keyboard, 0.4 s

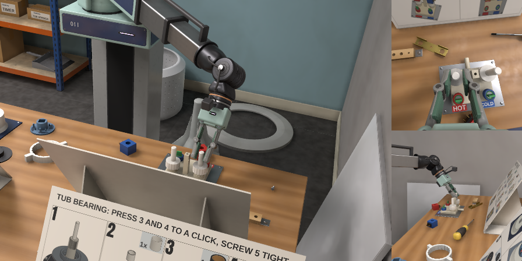R 71 666 991, -26 79 -55, -92 -3 39, 22. Base. Camera 752, 4 51 86, 100 -8 0

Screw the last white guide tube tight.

> a1 r1 s3 i24 q24 l2
